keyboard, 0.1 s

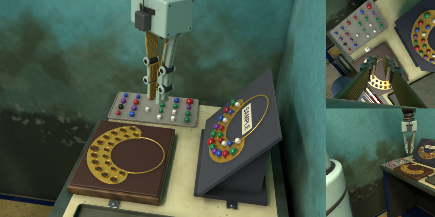R 3 487 806, -2 100 -1, 64 0 -77, 20. Camera 639, 2 55 83, 100 -3 0

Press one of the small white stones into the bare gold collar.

> d9 f14 w17 q2
